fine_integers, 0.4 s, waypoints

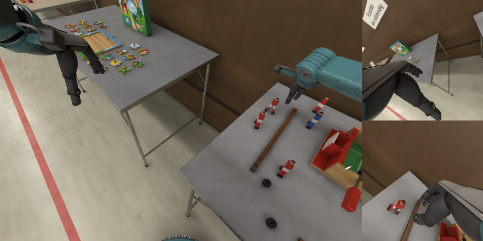R 669 -388 113, -1 -1 -100, 72 -69 0, 33, tips 15 23 124, 21 71 125, 4 71 125. L 448 245 319, -3 0 -100, -100 0 3, 96, tips 15 12 123, 21 -106 124, 4 -106 125. Base. Camera 161 6 555, 63 5 -77, 8 -100 0
66896,-38787,11326,28853,12330,-136,3314,1471,2272,12396,2076,7093,12534,374,7078,12519,44768,24451,31883,22087,-22093,-284,9600,1522,1199,12310,2118,-10567,12424,411,-10621,12529,0,0,0

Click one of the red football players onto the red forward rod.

69831,-35534,11413,27669,14859,56,3300,1480,2228,12396,2073,7099,12531,376,7084,12515,44757,24448,31869,22080,-22090,-279,9600,1522,1199,12310,2118,-10567,12424,411,-10620,12530,-2,-1,0
